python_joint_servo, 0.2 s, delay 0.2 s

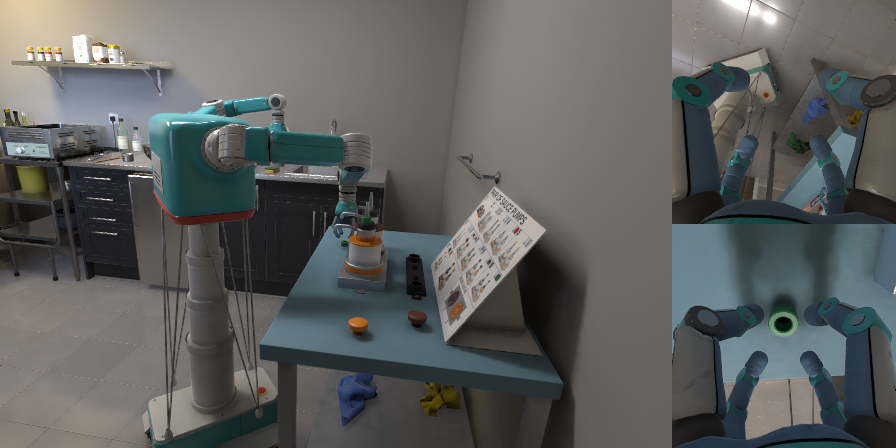R joints 82 44 -93 94 -92 67 66, 466 -169 46, 0 0 -100, -100 1 0, 45, tips 0 -29 123, 29 0 123, 0 29 123, -29 0 123. L joints 78 82 -60 102 -77 99 68, 436 385 282, 0 0 -100, 88 48 0, 70, tips 0 42 123, 41 0 123, 0 -41 123, -42 0 123. Torso joints 509. Base. Camera -279 -1303 500, 50 81 -29, 86 -52 4
right.servo_j([1.423, 0.768, -1.629, 1.636, -1.600, 1.174, 1.160])
right.gripper.move(0.045)
right.move_thumb(0.000, -0.029, 0.123)
right.move_index(0.029, 0.000, 0.123)
right.move_middle(0.000, 0.029, 0.123)
right.move_ring(-0.029, 0.000, 0.123)
left.servo_j([1.363, 1.430, -1.041, 1.782, -1.352, 1.735, 1.189])
left.gripper.move(0.070)
left.move_thumb(0.000, 0.042, 0.123)
left.move_index(0.041, 0.000, 0.123)
left.move_middle(0.000, -0.041, 0.123)
left.move_ring(-0.042, 0.000, 0.123)
torso.move(0.509)
base.move(0.000, 0.000, 0.000)

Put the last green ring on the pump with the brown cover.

right.servo_j([1.380, 0.731, -1.647, 1.599, -1.639, 1.139, 1.164])
right.move_index(0.030, 0.000, 0.123)
left.move_thumb(0.000, 0.041, 0.123)
left.move_middle(0.000, -0.042, 0.123)
